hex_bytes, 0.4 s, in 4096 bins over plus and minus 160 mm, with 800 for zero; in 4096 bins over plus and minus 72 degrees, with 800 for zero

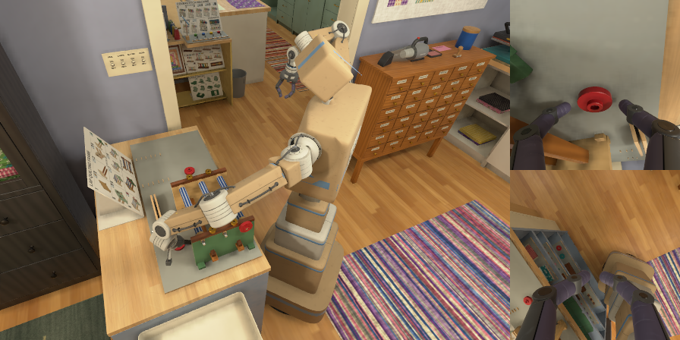R 175 801 1421, -15 99 8, 98 16 -15, 12, tips 0 -15 146, 0 14 146. L -286 1080 690, -2 88 47, -100 1 -5, 66, tips 0 41 146, 0 -41 146. Base. Camera 1116, 2 69 73, 100 -3 0

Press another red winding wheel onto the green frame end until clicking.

805807800800800800E768008008008008008007FE7F389F800800800799800800800800800800800800800
